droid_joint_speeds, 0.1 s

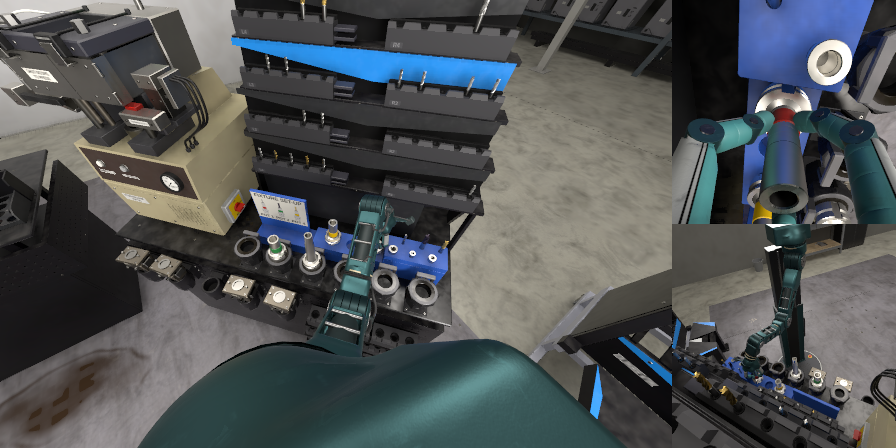R joints 51 31 82 -13 -75 -161, 393 -424 146, 0 0 -100, -32 95 0, 20, tips 0 -19 152, 16 9 152, -16 9 152. Torso joints 845. Base. Head -35 52. Camera 92 -44 835, 50 -35 -79, -57 -82 0

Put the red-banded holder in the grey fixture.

[-0.01, 0.10, 0.28, 0.01, -0.37, -0.08, 0.96, 0.000, 0.009, -0.009, -0.009, 0.000, -0.019, 0.009, -0.010, -0.019, 0.001, 0.000, 0.000, 0.00, 0.00, 0.00]
